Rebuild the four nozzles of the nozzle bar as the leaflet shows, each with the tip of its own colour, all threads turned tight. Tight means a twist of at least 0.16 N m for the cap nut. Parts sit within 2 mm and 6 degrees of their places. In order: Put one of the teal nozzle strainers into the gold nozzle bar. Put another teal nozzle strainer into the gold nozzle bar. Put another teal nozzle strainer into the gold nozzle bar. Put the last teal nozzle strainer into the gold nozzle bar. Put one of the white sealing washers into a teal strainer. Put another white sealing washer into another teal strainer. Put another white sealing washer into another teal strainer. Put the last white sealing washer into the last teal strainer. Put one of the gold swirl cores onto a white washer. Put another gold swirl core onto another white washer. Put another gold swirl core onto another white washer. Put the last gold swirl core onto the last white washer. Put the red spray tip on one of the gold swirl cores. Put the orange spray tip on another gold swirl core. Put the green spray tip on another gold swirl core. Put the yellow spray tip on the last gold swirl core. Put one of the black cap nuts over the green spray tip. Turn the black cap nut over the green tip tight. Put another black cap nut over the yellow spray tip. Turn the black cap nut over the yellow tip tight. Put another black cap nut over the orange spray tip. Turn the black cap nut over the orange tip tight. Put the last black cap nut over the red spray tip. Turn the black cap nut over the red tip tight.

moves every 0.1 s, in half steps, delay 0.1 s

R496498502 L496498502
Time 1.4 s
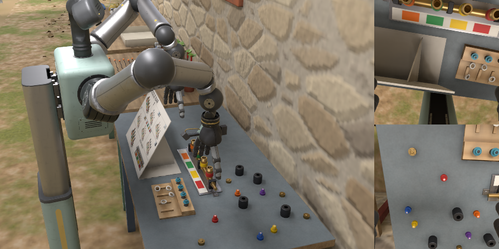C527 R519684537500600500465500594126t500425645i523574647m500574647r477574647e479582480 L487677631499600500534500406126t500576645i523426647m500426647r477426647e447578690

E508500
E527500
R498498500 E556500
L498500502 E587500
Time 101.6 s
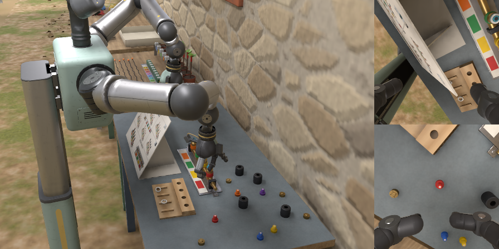C527 R517703546501600500554499584025t500478629i523602629m500520631r477603629e500605483 L478674632484599499593515467075t500547645i523398630m500454646r477398630e449575694

R502502460e476512470 L477524414502484504500
R502506482 L474530424502486504500
R498506494 L472536430500486504500
L470542434500486504500
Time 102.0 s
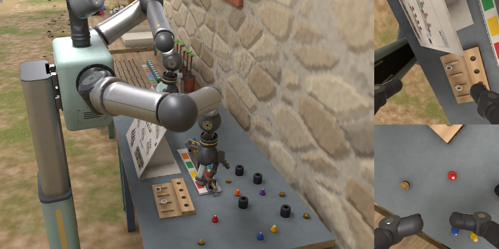C527 R518705538500600500554500584025t500478629i523602629m500520631r477603629e493608475 L473680613480598499596519478075t500547645i523398630m500454646r477398630e461579681

L468548440500488504500
L466554446502488504500
L464562452502488504500
L464570456502488504500e534568458
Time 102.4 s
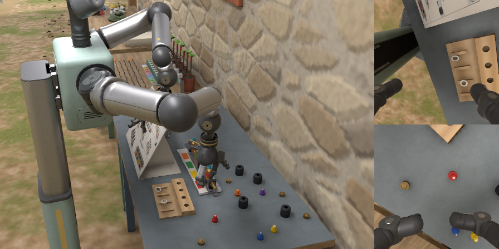C527 R518705538500600500554500584025t500478629i523602629m500520631r477603629e493608474 L467692600477597499597522488075t500547645i523398630m500454646r477398630e470588669

L468576460502488504500e532572462
L472582466502488504500e526568460
L476588472502488504500
L480592476502488504500
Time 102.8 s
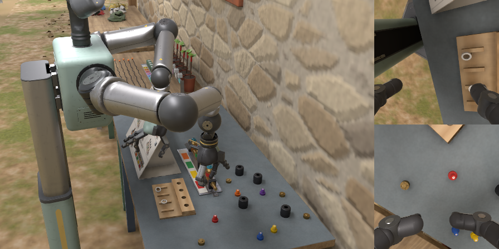C527 R518705538500600500554500584025t500478629i523602629m500520631r477603629e493608475 L460709591474596498596526498075t500547645i523398630m500454646r477398630e476603660

L484594482502490502500
L488594490502492502500
L492582496500492502500
L494564498500494502500
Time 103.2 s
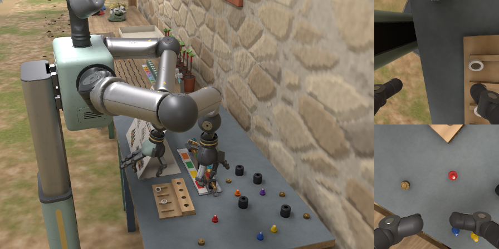C527 R518705538500600500554500584025t500478629i523602629m500520631r477603629e493608475 L457730587471596498596529505075t500547645i523398630m500454646r477398630e479619652

L496542500
L498522502
L498508502
hold
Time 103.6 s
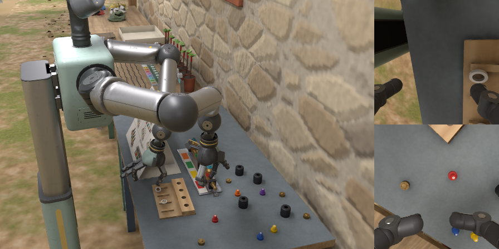C527 R518705538500600500554500584025t500478629i523602629m500520631r477603629e493608475 L457738587470595498595530507075t500547645i523398630m500454646r477398630e479627651

hold
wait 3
R496498504 L498498502
R496496506 L498498504
hold
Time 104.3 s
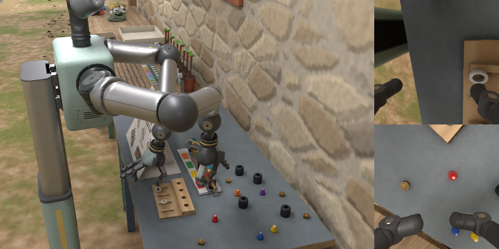C527 R518705538500600500554500584025t500478629i523602629m500520631r477603629e493608475 L457738587470596498595530507075t500547645i523398630m500454646r477398630e479627651

L496500502
hold
hold
L498506502
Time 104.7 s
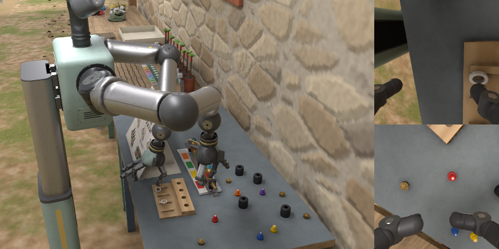C527 R518704539500600500554500584025t500478629i523602629m500520631r477603629e494608475 L457738587470596498595530507075t500547645i523398630m500454646r477398630e479627651

L498514502
L496518502e498526500
L496520502e496534506
L498514502500498500500
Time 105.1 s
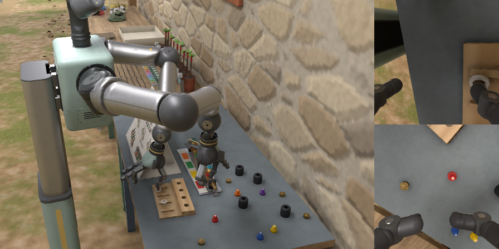C527 R518704539500600500554500584025t500478629i523602629m500520631r477603629e494608475 L457741587470595498595530507075t500547645i523398630m500454646r477398630e479630651

L498508500
L498508498
L498508496
L500506494
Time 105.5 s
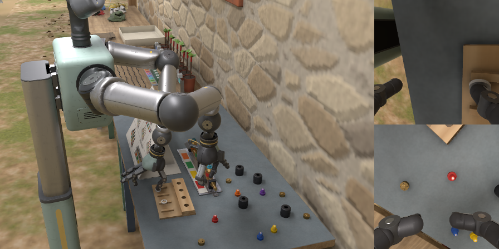C527 R518704539500600500554500584025t500478629i523602629m500520631r477603629e494608475 L457744587470595498595530508074t500546644i523398630m500454646r477398630e478633651

L500506492t500501501
L498506492t500502501
L498504494t500502501e498516496
Le496522504
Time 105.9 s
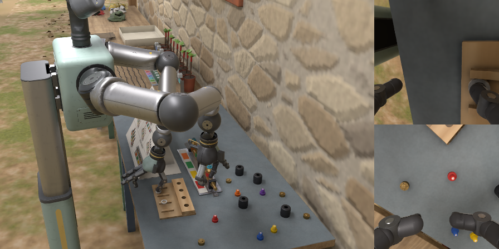C527 R518704539500600500554500584025t500478629i523602629m500520631r477603629e494608475 L457745586471596498595529508074t500546645i523398630m500454646r477398630e478634650

R496498502 L496498500
L498492502e498508506
L498482502
L498474502
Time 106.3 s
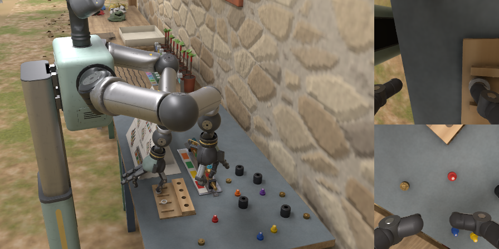C527 R518705539500600500554500584025t500478629i523602629m500520631r477603629e494608475 L458744585471596497595530508076t500547645i523398630m500454646r477398630e478637651

L498474502
L496480500
L496486500
L498492502
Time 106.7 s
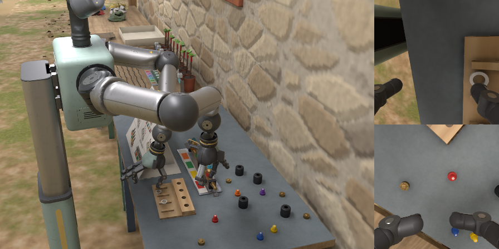C527 R518705539500600500554500584025t500478629i523602629m500520631r477603629e494608475 L457739585470596497595530508076t500548645i523398630m500454646r477398630e478635652

hold
hold
hold
L502498500500502498500t500497498m500504497
L508500502500502494500t500494494m500507493
